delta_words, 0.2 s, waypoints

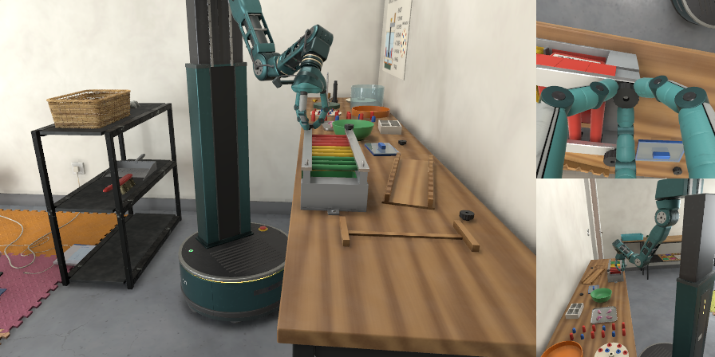R 115 240 1162, 0 100 0, 44 -1 90, 20, tips 0 -18 152, 16 9 152, -17 10 152. Base. Camera 355, 0 33 94, 100 1 0

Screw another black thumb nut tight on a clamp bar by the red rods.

R up 1 cw 21 close 15t500520490i474485482m526485483 B500500500
